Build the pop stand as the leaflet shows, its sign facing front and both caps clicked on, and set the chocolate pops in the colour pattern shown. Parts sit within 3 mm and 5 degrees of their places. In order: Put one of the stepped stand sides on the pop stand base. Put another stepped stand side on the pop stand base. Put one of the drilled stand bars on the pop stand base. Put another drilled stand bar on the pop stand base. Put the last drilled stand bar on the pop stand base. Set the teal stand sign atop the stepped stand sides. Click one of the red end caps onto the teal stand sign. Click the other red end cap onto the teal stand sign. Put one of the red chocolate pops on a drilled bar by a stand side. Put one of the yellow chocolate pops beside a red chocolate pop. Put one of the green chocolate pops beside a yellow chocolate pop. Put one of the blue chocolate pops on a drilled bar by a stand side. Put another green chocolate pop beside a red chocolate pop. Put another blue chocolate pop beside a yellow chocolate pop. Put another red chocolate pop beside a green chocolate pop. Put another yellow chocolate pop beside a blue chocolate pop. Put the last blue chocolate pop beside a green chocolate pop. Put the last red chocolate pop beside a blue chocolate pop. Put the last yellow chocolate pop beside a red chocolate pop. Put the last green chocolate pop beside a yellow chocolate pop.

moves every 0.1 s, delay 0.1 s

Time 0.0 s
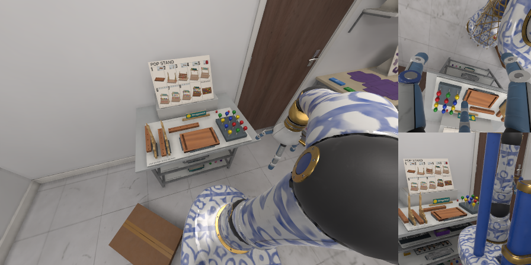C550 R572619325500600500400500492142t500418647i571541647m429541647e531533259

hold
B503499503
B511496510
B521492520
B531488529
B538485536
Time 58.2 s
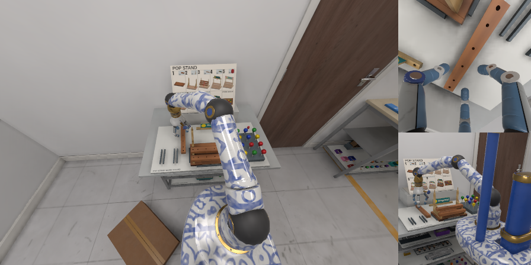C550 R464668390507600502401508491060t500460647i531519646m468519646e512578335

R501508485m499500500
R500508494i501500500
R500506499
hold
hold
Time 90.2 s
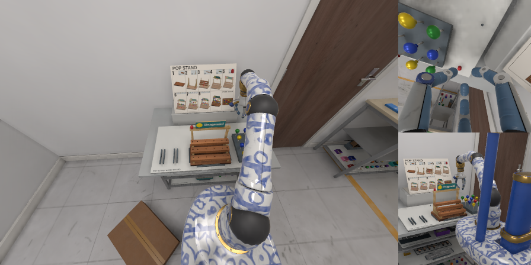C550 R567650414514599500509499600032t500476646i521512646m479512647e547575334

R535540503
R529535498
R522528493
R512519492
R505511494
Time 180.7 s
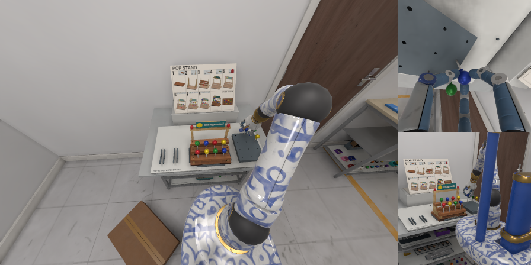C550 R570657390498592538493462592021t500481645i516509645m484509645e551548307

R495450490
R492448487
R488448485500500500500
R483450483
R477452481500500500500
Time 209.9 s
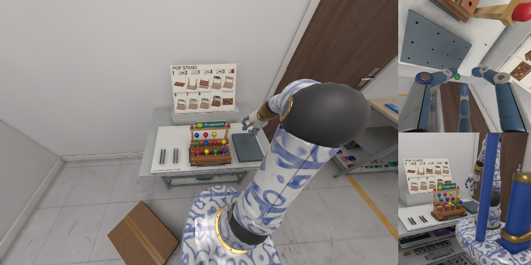C550 R567639376496591541493459591033t500475646i521512646m479512646e542537288

R537534526
R529536524500500499500
R517536521
R506530516
R501521510
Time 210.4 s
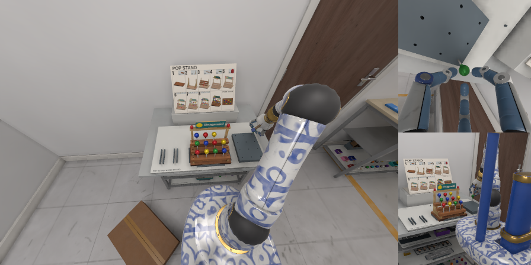C550 R583656388496592540492460591033t500475646i521512646m479512646e554549307

R499511505
R499505502
hold
hold
hold
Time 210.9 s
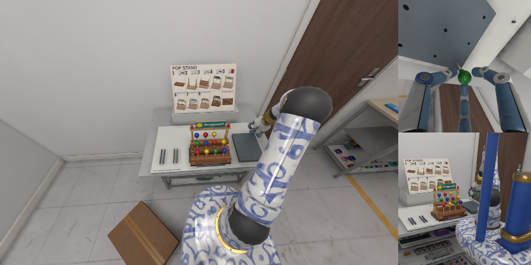C550 R583662391497591540492459591033t500475646i521512646m479512646e557552311

hold
Rt500504500i496498500m504498500
R501500500
Ri496498500m504498500
Rt500504501i497498500m504498500
Rt500501500i498499499m502499499
Rt500504498i493496496m507496496
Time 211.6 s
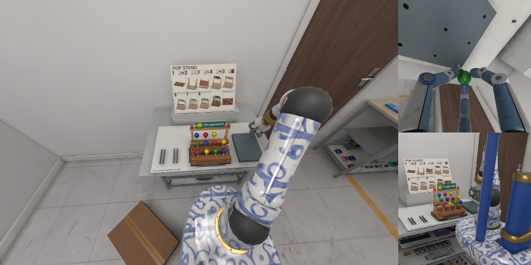C550 R584662391497591541492459591025t500480646i517510647m482510647e557553311

Rt500508495i488493493m512493493
Rt500509495i487493493m513493493
R500495500t500509496i488493494m512493494
R500489500
R499480499
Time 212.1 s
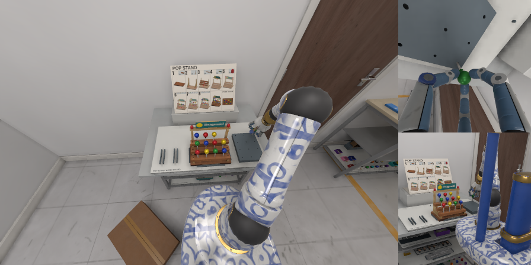C550 R584662391497591541492459591021t500481645i516509645m484509645e557552311

R498474496
R493472488
R486473479500500500500
R476474472501500500500
R468475469
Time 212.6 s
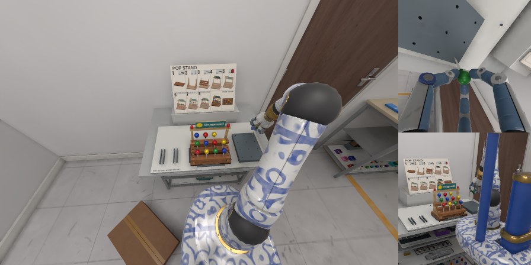C550 R581649387497591541492459591021t500481645i516509645m484509645e551545303

R461479469
R456482471500500500500
R453485472501500500500
R451487474
R450489476
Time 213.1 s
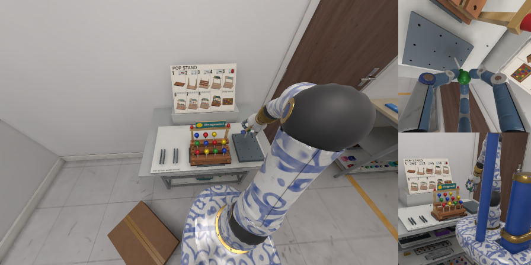C550 R561639371498590543492457590021t500481645i516509645m484509645e538535282

R448491479500499500500
R448493484
R450496489501500500500
R460500500
R472502509
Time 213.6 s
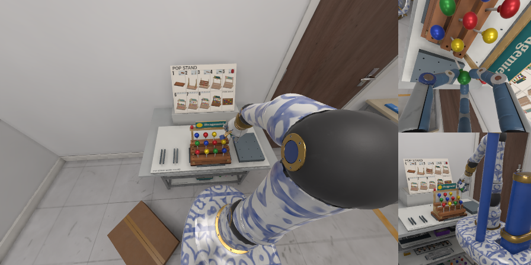C550 R535635361499589545492455589021t500481645i516509645m484509645e531533266

R486504511
R495505508
hold
R500502502
Ri489493495m511493495
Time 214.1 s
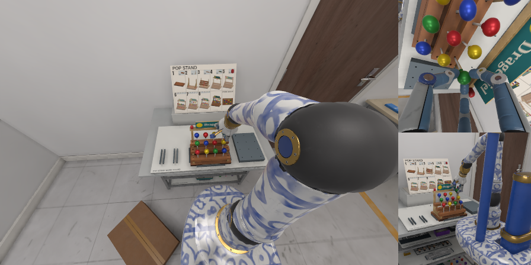C550 R528636364498589545492455589021t500481645i516509645m484509645e531533271

hold
hold
hold
R501500500500500501500
R501500501
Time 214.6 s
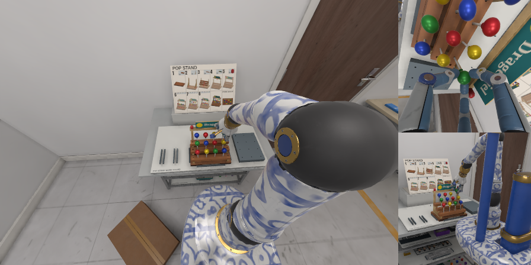C550 R527637365498589545492455589021t500481645i516509646m484509646e531533271

R501500502499500501500
R501501502
R501502501
R500502500
R500502500
